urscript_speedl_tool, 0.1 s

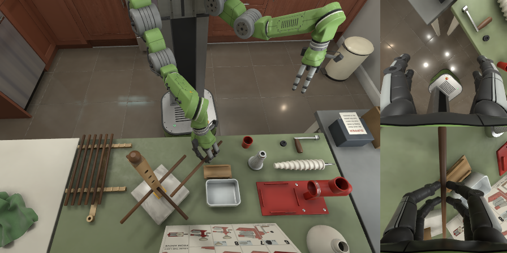R 53 771 305, 18 94 -30, 74 -33 -59, 8, tips 19 -12 146, 18 12 146, -18 11 147, -18 -12 147. L 486 644 607, 14 98 -14, -63 -2 -78, 126, tips 18 74 147, 18 -74 147, -18 -74 147, -18 74 147. Base. Camera 854, -2 86 50, 100 2 0

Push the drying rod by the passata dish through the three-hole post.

speedl(in_tool([0.099, 0.027, -0.174, 0.05, 0.26, 0.09]), a=5) # right
rq_move(255) # right
set_thumb([0.000, 0.000, 0.000]) # right
set_index([0.000, 0.000, 0.000]) # right
set_middle([0.000, 0.000, 0.000]) # right
set_ring([0.000, 0.000, 0.000]) # right
speedl(in_tool([0.000, 0.000, 0.000, 0.00, 0.00, 0.00]), a=5) # left
rq_move(0) # left
set_thumb([0.000, 0.000, 0.000]) # left
set_index([0.000, 0.000, 0.000]) # left
set_middle([0.000, 0.000, 0.000]) # left
set_ring([0.000, 0.000, 0.000]) # left
set_base([0.000, 0.000, 0.00])
